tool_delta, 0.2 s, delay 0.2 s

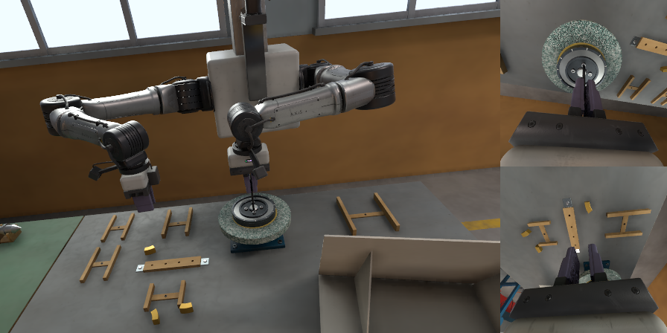R -301 447 641, 0 100 0, -14 0 99, 19. L -37 437 674, 0 100 2, -100 0 -9, 5. Base. Camera 627, -4 49 87, 100 9 0

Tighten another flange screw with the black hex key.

R500500500 L501501500499501391495 B500500500
